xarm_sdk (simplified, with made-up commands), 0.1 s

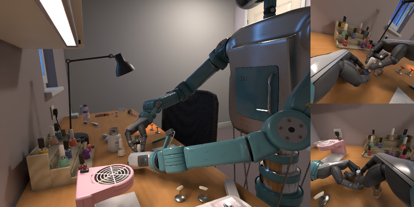R 570 -96 54, -2 69 -72, 100 4 1, 2, tips 18 34 124, 16 58 125, 7 45 64. L 570 -85 18, -15 -87 -47, -99 17 0, 11, tips 18 -28 124, 17 -65 125, 7 -45 63. Camera 668 566 339, -25 -95 -17, -96 26 -5
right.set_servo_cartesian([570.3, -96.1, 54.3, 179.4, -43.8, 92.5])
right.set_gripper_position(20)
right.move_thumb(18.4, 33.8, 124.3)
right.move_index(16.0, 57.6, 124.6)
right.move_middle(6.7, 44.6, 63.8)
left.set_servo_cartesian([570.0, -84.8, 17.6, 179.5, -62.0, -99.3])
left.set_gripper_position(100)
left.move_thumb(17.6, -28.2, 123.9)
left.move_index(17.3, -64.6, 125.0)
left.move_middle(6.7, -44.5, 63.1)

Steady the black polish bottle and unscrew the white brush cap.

right.set_servo_cartesian([571.6, -95.2, 53.9, 179.3, -43.8, 102.2])
right.set_gripper_position(0)
right.move_thumb(21.2, 76.2, 100.0)
right.move_index(24.7, 20.6, 100.8)
right.move_middle(6.6, 44.6, 63.6)
left.set_servo_cartesian([569.5, -85.8, 17.1, 179.5, -62.0, -99.5])
left.set_gripper_position(0)
left.move_thumb(20.2, -64.3, 107.8)
left.move_index(20.8, -32.9, 110.0)
left.move_middle(6.7, -44.6, 63.1)
